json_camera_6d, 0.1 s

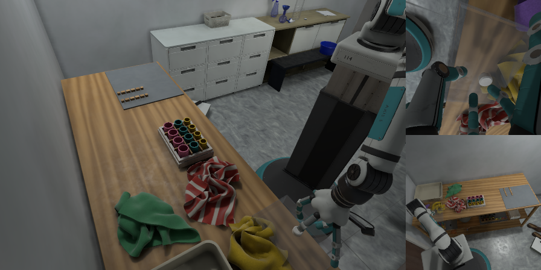R 328 271 720, -23 69 68, -96 -25 -7, 48, tips 0 -31 147, 112 -36 129, 21 29 146, -18 24 146, -113 -37 129. Base. Camera 769, 5 -73 -68
{"arm": {"position": [0.328, 0.271, 0.720], "rotation": [-0.126, 0.675, -0.727, -0.965, -0.253, -0.068], "gripper": 0.048, "thumb": [0.000, -0.031, 0.147], "index": [0.112, -0.036, 0.129], "middle": [0.021, 0.029, 0.146], "ring": [-0.018, 0.024, 0.146], "little": [-0.113, -0.037, 0.129]}, "base": [0.000, 0.000, 0.000]}

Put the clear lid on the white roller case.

{"arm": {"position": [0.316, 0.273, 0.718], "rotation": [-0.099, 0.661, -0.744, -0.969, -0.234, -0.080], "gripper": 0.046, "thumb": [0.000, -0.032, 0.147], "index": [0.113, -0.036, 0.129], "middle": [0.020, 0.027, 0.146], "ring": [-0.018, 0.025, 0.146], "little": [-0.113, -0.036, 0.129]}, "base": [0.000, 0.000, 0.000]}
